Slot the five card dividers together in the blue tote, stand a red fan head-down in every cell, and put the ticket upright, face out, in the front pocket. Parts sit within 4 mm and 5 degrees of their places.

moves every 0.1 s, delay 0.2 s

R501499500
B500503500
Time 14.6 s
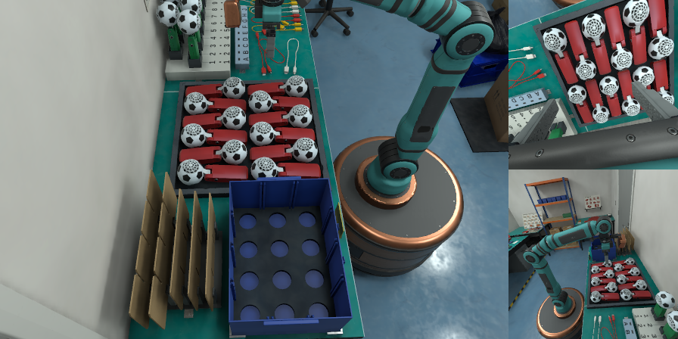C556 R510671475500600500498500400110

B500511500
B501523500
B501535499
B501546499
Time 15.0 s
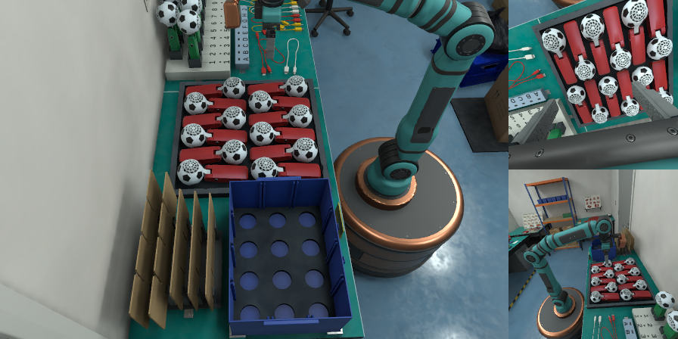C556 R510671471500600500498500400110

B501555499
B502562499
B502568499
B502572499
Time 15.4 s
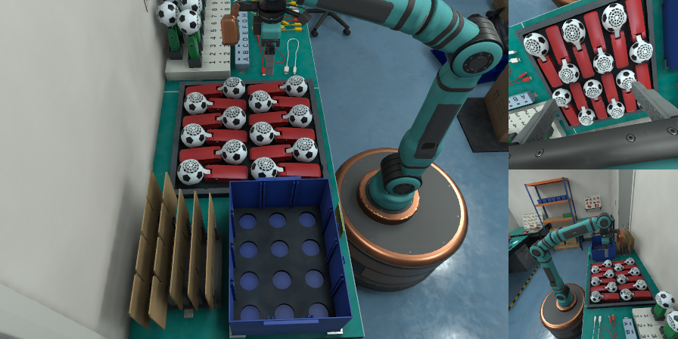C556 R509671451500600500497500400110

B502573499
B502572499
B502569500
B502564500
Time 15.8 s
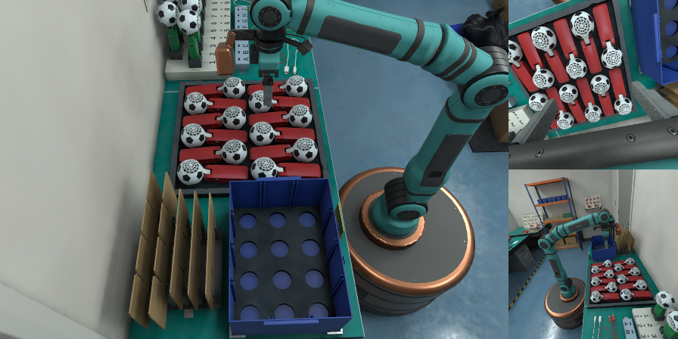C556 R507671422500600500497500400110

B501556499
B501548499
B501538500
B501526500
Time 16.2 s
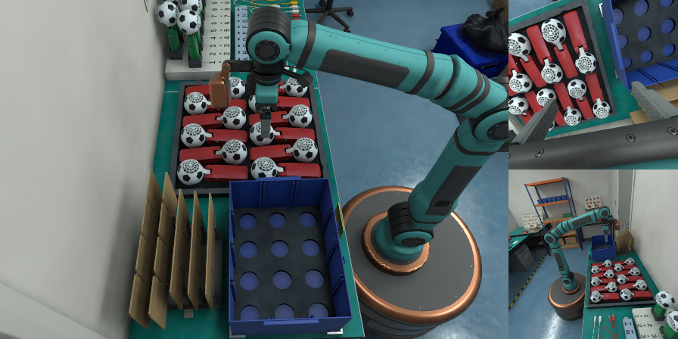C556 R506671399500600500497500400110

B500514500
hold
hold
hold
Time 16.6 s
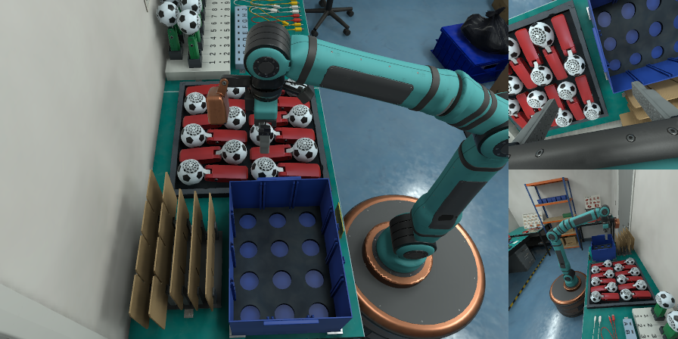C556 R505671392500600500497500400110

hold
R499500498500502500460
R487503489499510499460
R472508478498521498460
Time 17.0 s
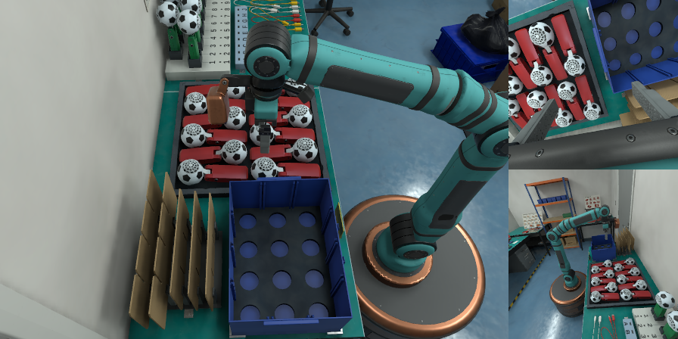C556 R505671392500600500496500400093

R454514465497533497460
R443518458497540496460
R438518453496544496477
R436518451496545496500
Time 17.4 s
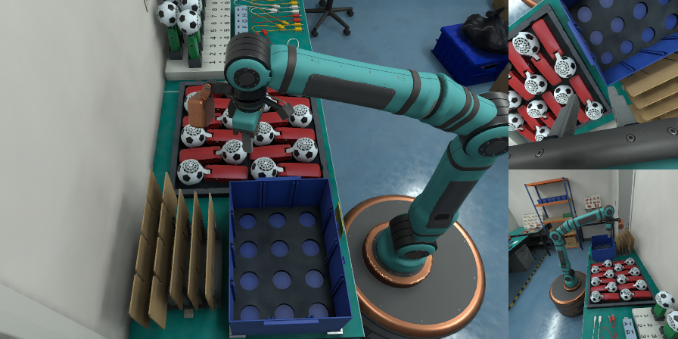C556 R489676380503600496457498410020

R436518451496546497500
R436518451496546497500
R436519451495546497500
R437519453495544496500
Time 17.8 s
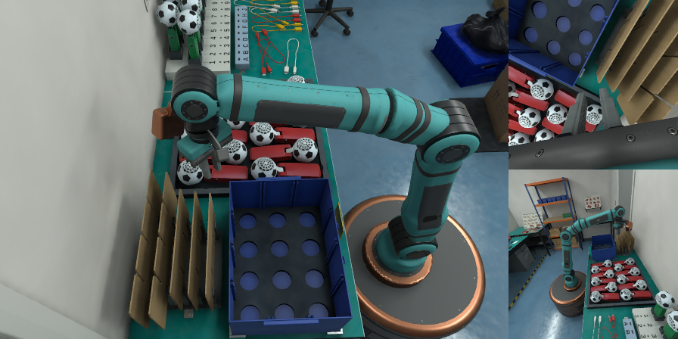C556 R466683362504599490415498447020

R443517457496540497500
R453513466497533497500
R472507478497521499500
R489502491498510500500
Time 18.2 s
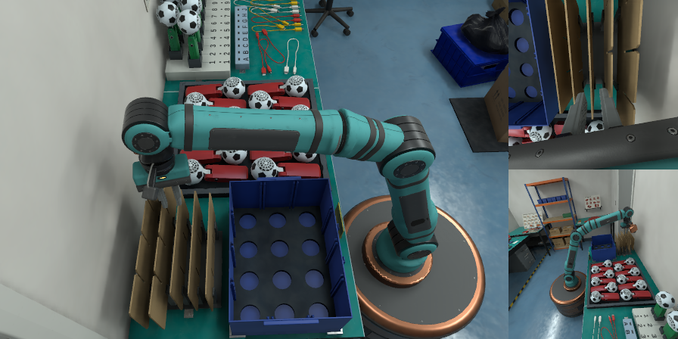C556 R448688349502599485401500487020

hold
hold
hold
hold
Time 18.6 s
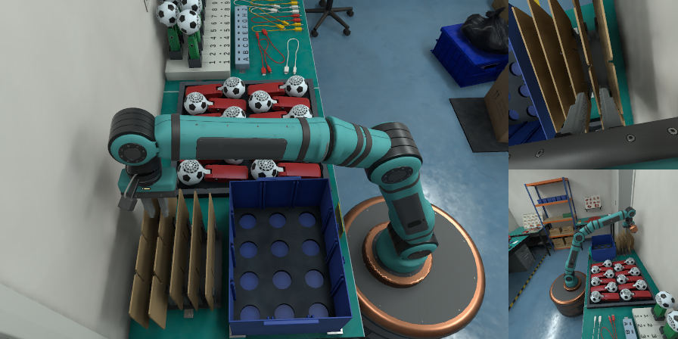C556 R445689346501599483400500496020

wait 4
R502497501
hold
hold
hold
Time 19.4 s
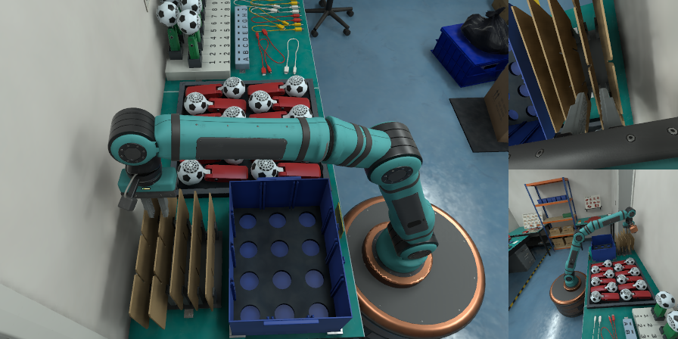C556 R445689346501599483400500496020

R501499501
hold
R501500501
R500510501
R500520500
R500527500
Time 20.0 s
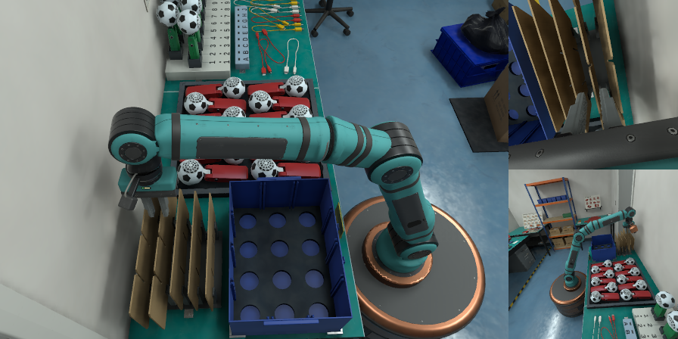C556 R445691346501599483400500496020

R501526500
R501517501
R501508501
hold
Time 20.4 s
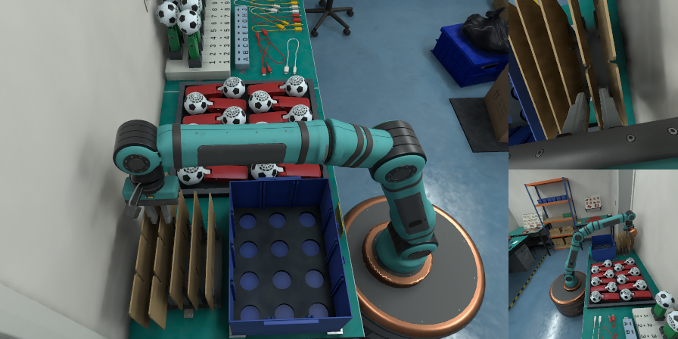C556 R444699346501598483400500496020

hold
R501498500500500500480
hold
hold
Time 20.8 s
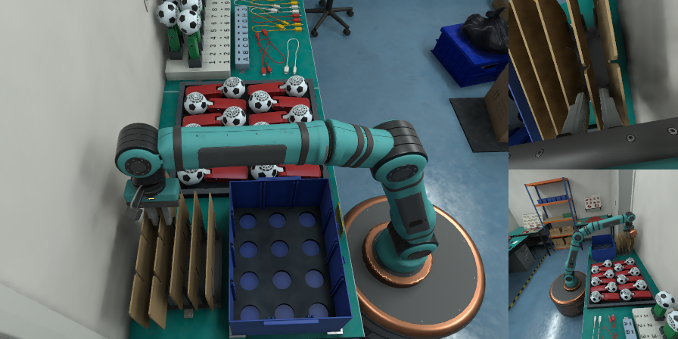C556 R444700346501599483400500496008

R501499501
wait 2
R503480502499500502500
R506459502498500505500
R513435503498500512500
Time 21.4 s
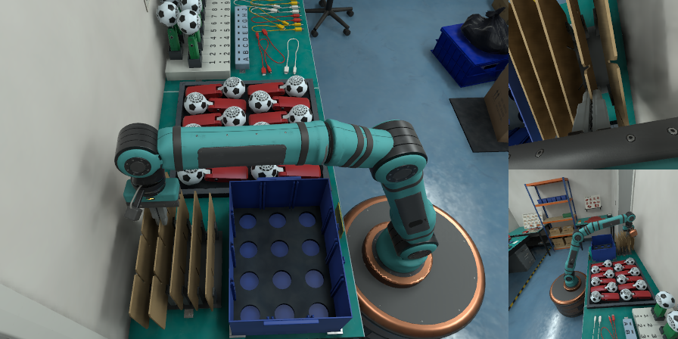C556 R444697346500598482400499496002

R519426503498500519500
R528423502498500523500
R538427502498500523500
R553442502500499517500
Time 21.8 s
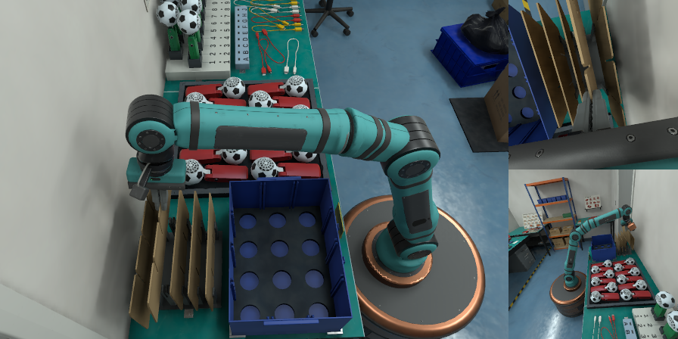C556 R450675347482596480402481496002

R567461503
R578487502502500498500
R582509502501501490500
R579529501501501484500
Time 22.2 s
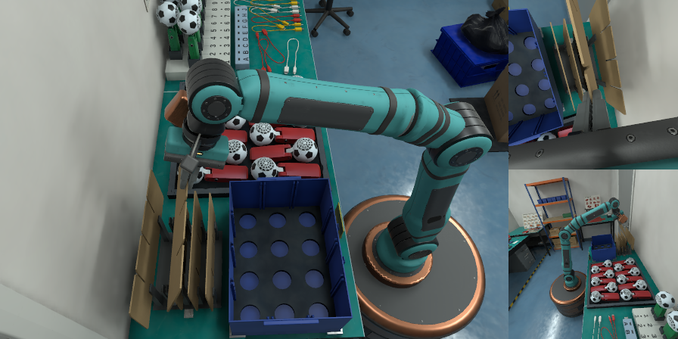C556 R475660348470593480405469495002

R575539502501501482500
R565541501501501479500
R554536501501500479500
R534523501501499484500
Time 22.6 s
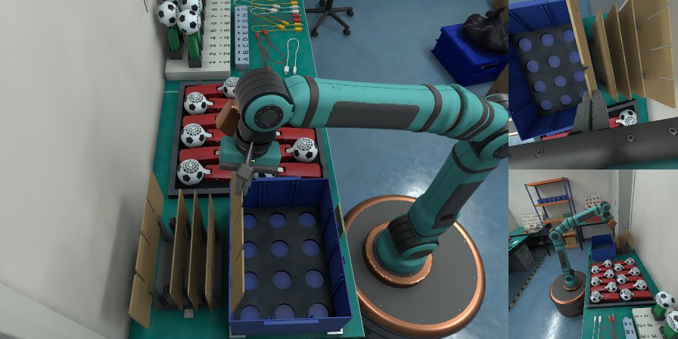C556 R500673349490598482401489497002

R516511501
hold
R501499500
hold
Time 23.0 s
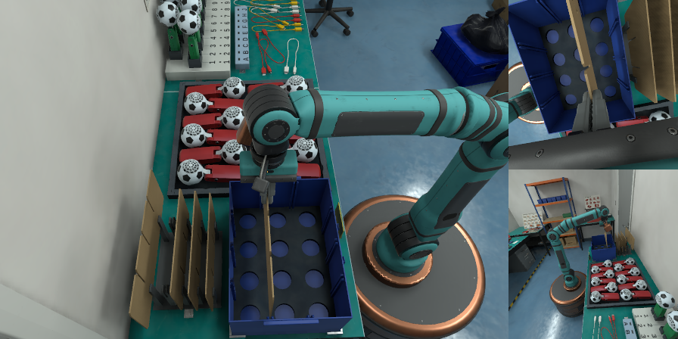C556 R506678349501598483400500496002

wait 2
R501503500
R501508499
R501514499
R501520500
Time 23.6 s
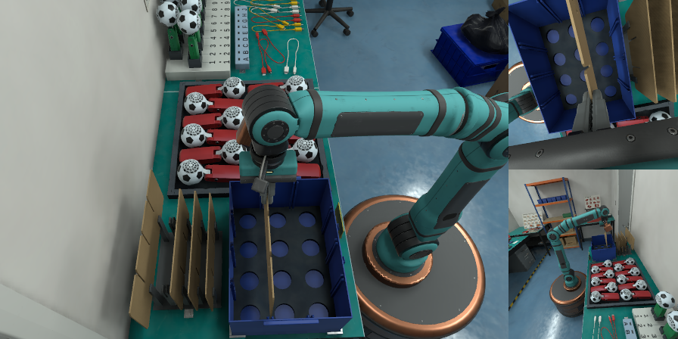C556 R506678349501598483400500496002

R501532501
R501544501
R501555500
R501560500
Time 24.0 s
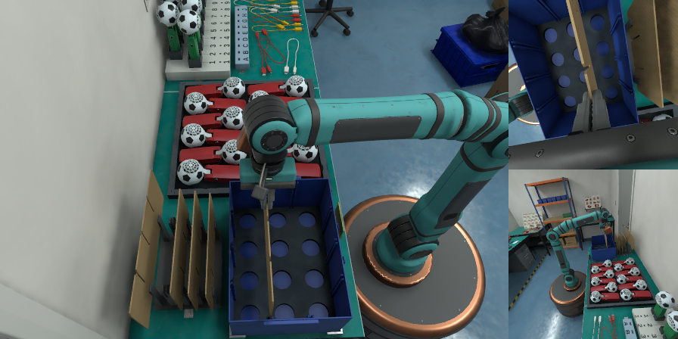C556 R506687348501598483400500496002

R501559500
R502553500
R501540500
R501527500
